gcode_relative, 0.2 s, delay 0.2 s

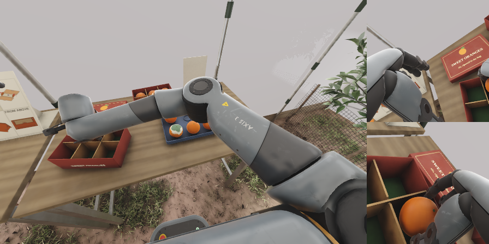R 534 289 85, 0 0 -100, 89 46 0, 40, tips 17 7 123, 27 82 125, 6 45 64, -14 43 56. L 460 411 339, 1 0 -100, -98 -17 -1, 96, tips 17 13 122, 29 -106 123, 6 -107 125, -18 -107 121. Base. Head -12 47. Camera 129 -16 506, 67 -14 -73, -20 -98 0

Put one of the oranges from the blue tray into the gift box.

T1 G91 G1 X-0.4 Y0.2 Z-0.2 A0.0 B0.0 C0.0 S24.8
